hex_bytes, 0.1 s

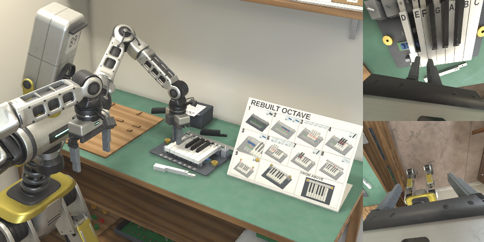R -223 692 1132, 0 100 0, -52 0 -86, 110. L 2 952 1699, 0 100 0, 49 0 -87, 18. Base. Camera 1033, 1 46 89, 100 -2 0

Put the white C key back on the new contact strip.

8008008008008008000007998E080B8098009FED6E800800800
